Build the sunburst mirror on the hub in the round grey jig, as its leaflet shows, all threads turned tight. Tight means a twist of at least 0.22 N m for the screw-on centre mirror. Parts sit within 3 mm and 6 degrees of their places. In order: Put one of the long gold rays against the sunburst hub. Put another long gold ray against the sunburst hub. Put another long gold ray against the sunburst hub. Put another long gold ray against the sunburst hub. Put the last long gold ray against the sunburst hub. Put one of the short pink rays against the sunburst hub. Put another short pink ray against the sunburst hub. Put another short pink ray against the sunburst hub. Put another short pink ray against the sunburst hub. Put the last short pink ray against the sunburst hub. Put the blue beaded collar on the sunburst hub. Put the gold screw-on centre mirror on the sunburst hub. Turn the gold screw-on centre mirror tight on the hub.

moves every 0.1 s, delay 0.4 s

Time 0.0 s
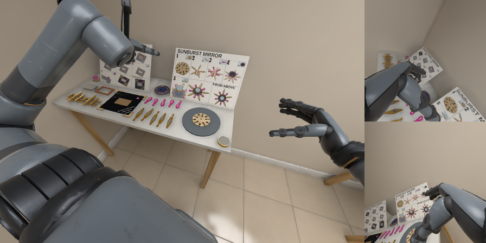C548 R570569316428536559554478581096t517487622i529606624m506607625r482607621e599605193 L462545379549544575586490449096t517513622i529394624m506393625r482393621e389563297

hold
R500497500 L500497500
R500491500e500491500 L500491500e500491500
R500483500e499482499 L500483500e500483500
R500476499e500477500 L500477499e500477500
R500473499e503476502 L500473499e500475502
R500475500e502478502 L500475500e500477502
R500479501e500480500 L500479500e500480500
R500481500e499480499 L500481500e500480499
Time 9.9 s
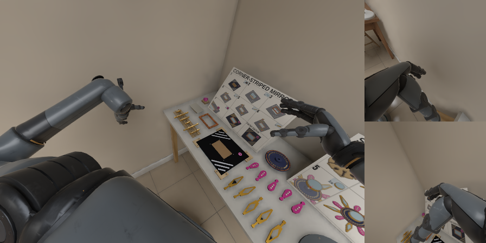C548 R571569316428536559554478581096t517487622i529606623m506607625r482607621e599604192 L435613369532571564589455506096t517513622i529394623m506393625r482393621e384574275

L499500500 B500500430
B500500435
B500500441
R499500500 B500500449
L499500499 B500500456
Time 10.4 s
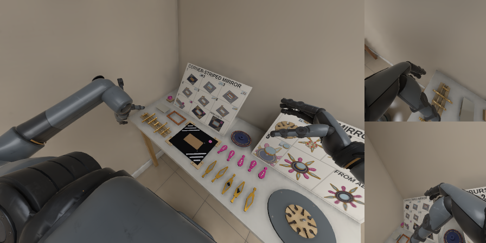C548 R571569315428536559554478581096t517487622i529606623m506607625r482607621e599604192 L435613369531571564589455506096t517513622i529394623m506393625r482393621e384574275

B500500464
B500500472
R499500501 L499500500 B500500481
B500500489
L499500500
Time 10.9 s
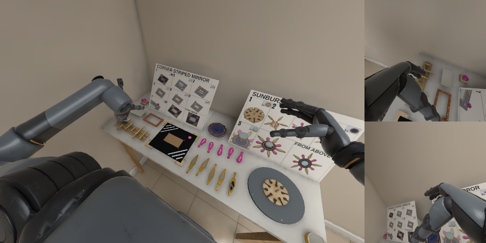C548 R571569315428536559554478581096t517487622i529606623m506607625r482607621e599605192 L435613369531571564589455506096t517513622i529394623m506393625r482393621e384574275

hold
hold
hold
hold
Rm500499500
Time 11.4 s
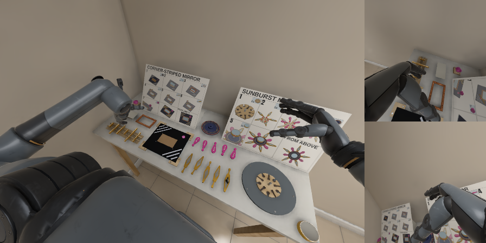C548 R571569316428536559554478581096t517487622i529606623m506607625r482607621e599605192 L434613369531571564589455506096t517513622i529394623m506393625r482393621e384574275

Rm500488501r501494501
Rm500457489r503467498
Ri500499500m500442465r505439475
Rm500455456r504444454
Rm500478465r502468451
Rm500494484r500491472
Rm500498493
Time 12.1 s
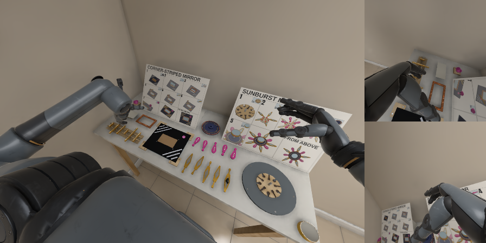C548 R571569316428536559554478581088t517487622i529606624m506578621r484586622e599605192 L434613369532570564589455506096t517513622i529394623m506393625r482393621e384574275

Rm500500495r500500495
hold
R498498499500499502500 L501500500
R494494499500498505500e501500501
R489491499500496509500e502499502
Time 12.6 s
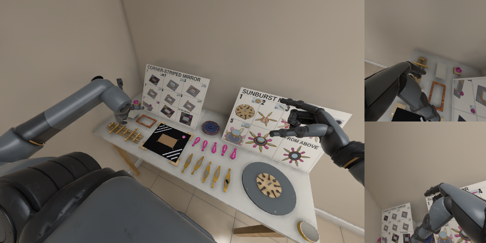C548 R571569316428536559554478581071t517487622i529605624m506544577r487540570e599605192 L434613369532570564589455506096t517513622i529394623m506393625r482393621e384574275

R485487498500495513500e502499503
R482482496500493517500e502499504
R480478495500491521500e503498505
R480476495498490525500e504498506
R480473494497489529500e504498508 L499500500
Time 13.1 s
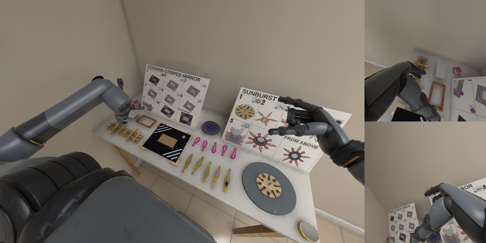C548 R567566315422529556553483583071t517487622i529605624m506544575r487540567e600604193 L435613369532570564589455506096t517513622i529394623m506393625r482393621e384574275

R481470494495487532500e504498509
R483469494492486534500e504497510
R487469495490485537500e504497510
R492469497488484539500e504497510
R498470501485484541500e505496511
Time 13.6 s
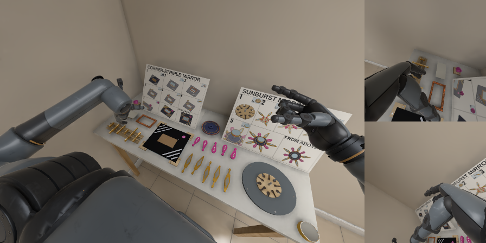C548 R555549311408485537536512593071t517487622i529605624m506544575r487540567e602603197 L434613369532570564589455506096t517513622i529394623m506393625r482393621e384574275

R504472505483484542500e505495512
R509476511481485543500e505495513
R512481518479486542500e505494515
R514487524476487542500e506493516
R514496529474487541500e506492516
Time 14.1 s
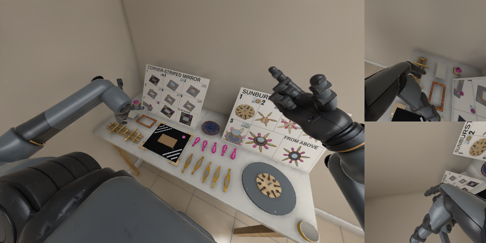C548 R552533310428435524491543590071t517487622i529605624m506544575r487540567e605601202 L434613369531570564589455506096t517513622i529394623m506393625r482393621e384574275

R510506532471488540500e506491515
R505517534468488537500
R498527534466488536500
R491537532464489533500e505490515
R485544528463489530500e505489514
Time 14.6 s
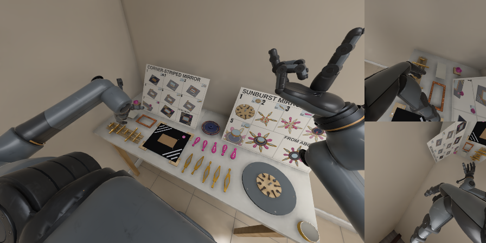C548 R560525323483414548433546558071t517487622i529605624m506544575r487540567e608597210 L434613369531570564589455506096t517513622i529394623m506393625r482393621e384574275

R480551522461490527500e505488513
R479556515460492524500e505488512
R479561508460495520500e504490510
R483564500460497516500e502493508
R485565491460498512500e501496506
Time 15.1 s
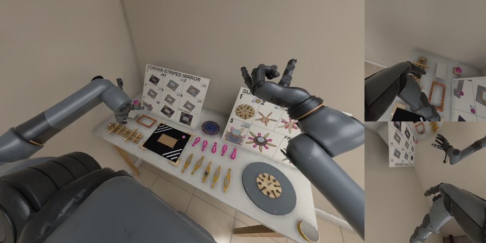C548 R556549343511470595402513515071t517487622i529605624m506544575r487540567e611591220 L434613369531570564589455506096t517513622i529394623m506393625r482393621e384574275

R486562483461498509500e500498505
R487556477464498506500e499499505
R488548474468497504500e499500504
R489540473472497502500e499500504
R490531474476496501500e499500505
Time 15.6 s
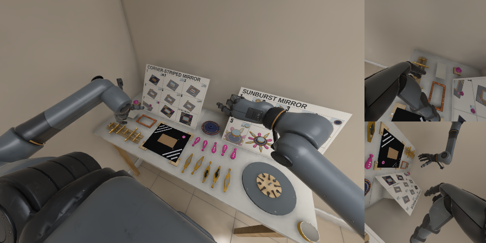C548 R547583343505538592401493509071t517487622i529605624m506544575r487540567e611589223 L434613369532570564589455506096t517513622i529394623m506393625r482393621e384574275

R491524476480496501500e499500504
R493518480484497501500e499500503
R496512485488498501500e499500502
R498507490492498500500e499500502
R499503495
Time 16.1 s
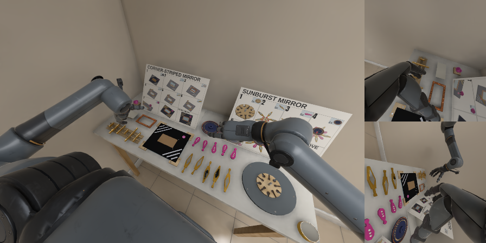C548 R540608326497582558401492507071t517487622i529605624m506544575r487540567e611589225 L434613369532570564589455506096t517513622i529394623m506393625r482393621e384574275

R499501499499500500500
hold
hold
hold
R503504496497503502500t500505502i499490502
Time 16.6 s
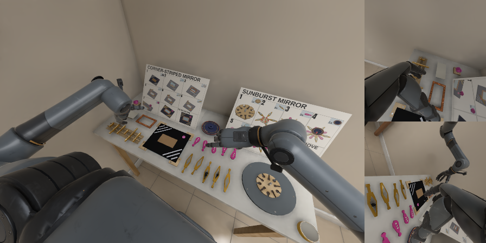C548 R539613321495588547400492506071t517487622i529605624m506544575r487540567e610590226 L434613369532570564589455506096t517513622i529394623m506393625r482393621e384574275

R505510491494507504500t500511502i499484500
R509517484491511505500t500511501i499485498
R511522480488514506500t500511500i499488492
R512526477485517507500t500509496i499489486
R514529475483520506500t500512489i499489487
R514530474483521505500t500513485i500496493
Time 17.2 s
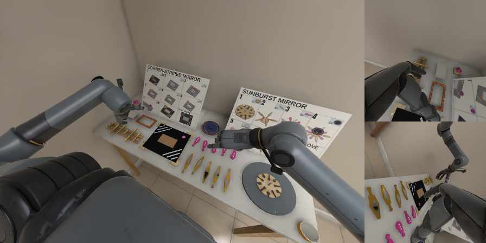C548 R540615319495590543401489511062t517492623i528596625m506544575r487540567e610590223 L434613369532570564589455506096t517513622i529394623m506393625r482393621e384574275

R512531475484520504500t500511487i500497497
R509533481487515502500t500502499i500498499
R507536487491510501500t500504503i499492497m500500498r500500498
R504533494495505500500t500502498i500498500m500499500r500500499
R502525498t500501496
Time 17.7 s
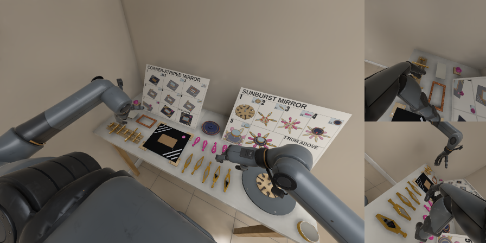C548 R547629305495598518413487547032t517511614i527577610m506544575r487540567e610594208 L434613369532570564589455506096t517513622i529394623m506393625r482393621e384574275

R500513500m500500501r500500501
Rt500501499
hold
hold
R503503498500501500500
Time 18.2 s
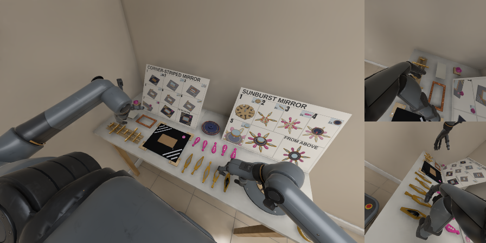C548 R550647298494600504422493562024t517517608i526573609m506543575r487540566e607598201 L434613369532570564589455506096t517513622i529394623m506393625r482393621e384574275

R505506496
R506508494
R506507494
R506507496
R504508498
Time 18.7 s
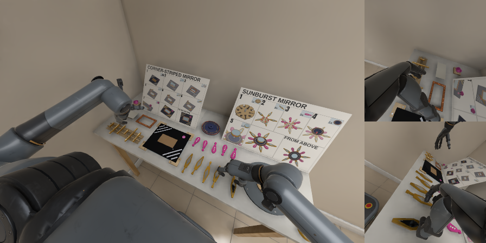C548 R550648298495600504422493562023t517519608i526574609m506544575r487540567e607598201 L434613369532570564589455506096t517513622i529394623m506393625r482393621e384574275

R501507499
R500506500
R500507500
R500508500
R500508500t499499501
